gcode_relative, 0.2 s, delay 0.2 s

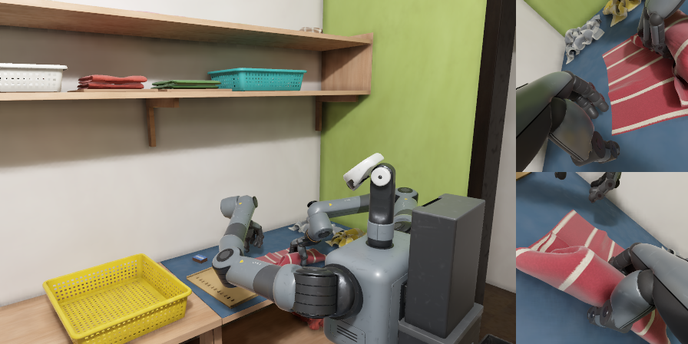R 488 -196 18, 5 -2 -100, 96 -26 6, 28, tips 17 25 124, 26 69 125, 6 71 125, -17 95 121. L 653 -103 69, 6 -1 -100, -13 99 -2, 45, tips 17 -16 124, 26 -77 125, 6 -78 124, -15 -78 121. Base. Camera -389 834 663, 72 -67 -20, -69 -73 -2

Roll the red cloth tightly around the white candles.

T1 G91 G1 X0.0 Y0.0 Z0.0 A0.0 B0.0 C0.0 S28.2
T2 G91 G1 X0.0 Y-9.0 Z-12.8 A0.8 B-0.1 C-3.2 S45.2
